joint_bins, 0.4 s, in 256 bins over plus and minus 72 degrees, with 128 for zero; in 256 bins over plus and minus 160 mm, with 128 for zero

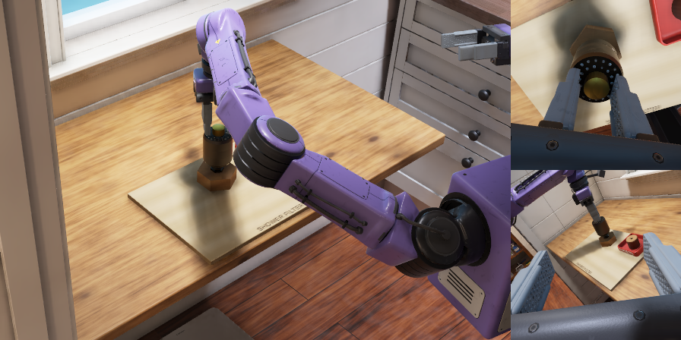R joints 151 77 47 129 -2 -29 141, 447 -104 289, 35 93 -10, 89 -36 -26, 94. L joints 128 47 56 72 -27 -114 -142, 574 361 147, 0 0 -100, -31 -95 0, 34. Torso joints 626. Base. Camera -666 1014 1095, 69 -41 -60, -48 -88 5

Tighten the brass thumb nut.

128 128 128 128 128 128 128 255 139 121 108 128 136 139 203 92 128 128 128 128
